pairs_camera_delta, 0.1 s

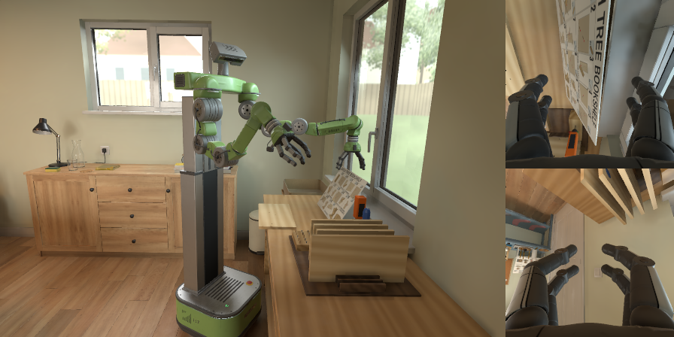R 173 -35 1049, 56 74 -37, 67 -14 73, 36, tips 18 -26 147, 18 26 147, -18 26 147, -18 -26 146. L 571 -9 1702, -2 98 20, 100 1 2, 125, tips 19 71 147, 18 -71 147, -18 -71 147, -18 70 147. Base. Camera 1362, 1 -98 -20

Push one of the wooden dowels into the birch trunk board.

R: position x=+0 y=+0 z=+0 rotation rx=+0.1 ry=+0.0 rz=+0.0 grip=+1 index index_x=+0 index_y=+1 index_z=+0 middle middle_x=+0 middle_y=+1 middle_z=+0 ring ring_x=+0 ring_y=-1 ring_z=+0 | L: position x=-30 y=+7 z=-24 rotation rx=+0.0 ry=-4.0 rz=-0.8 grip=-18 thumb thumb_x=+0 thumb_y=-10 thumb_z=-1 index index_x=+0 index_y=+11 index_z=-1 middle middle_x=+0 middle_y=+11 middle_z=-1 ring ring_x=+0 ring_y=-12 ring_z=-1 | base forward=+0 left=+0 turn_left=+0.0
